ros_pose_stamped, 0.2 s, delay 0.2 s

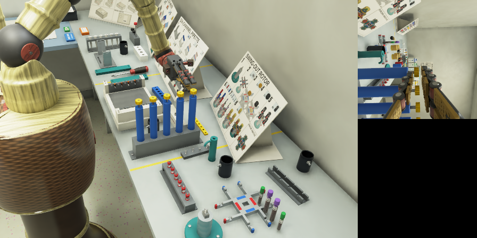R 577 7 241, 1 -100 0, 1 0 100, 18. Base. Camera 121 -1006 886, 31 75 -59, 93 -36 3
pose: {position: {x: 0.5767, y: 0.0070, z: 0.2409}, orientation: {x: 0.706, y: 0.008, z: 0.000, w: 0.708}}
gripper: {position: 0.0179}
base: {forward: 0.0000, left: 0.0000, turn_left: 0.000}

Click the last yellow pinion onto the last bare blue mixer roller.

pose: {position: {x: 0.5770, y: -0.0136, z: 0.2404}, orientation: {x: 0.707, y: 0.007, z: 0.000, w: 0.708}}
base: {forward: 0.0000, left: -0.0001, turn_left: 0.000}
